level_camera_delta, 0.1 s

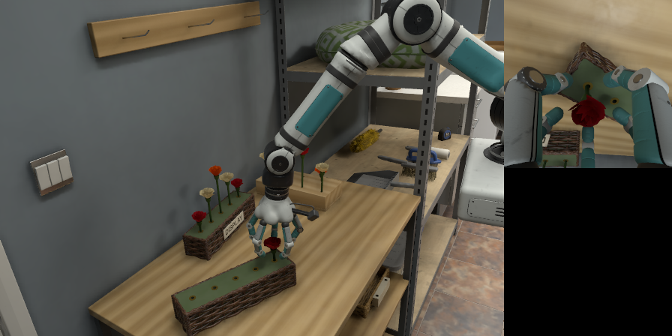R 7 621 898, -11 99 2, -97 -11 -21, 71, tips 0 -44 147, 42 -14 147, 26 35 147, -25 35 147, -41 -14 146. Base. Camera 744, -3 40 91, 100 8 0

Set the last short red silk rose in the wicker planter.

R501500499499500493501t500500500i500500500m500500500r500500500l500500500 B500500500
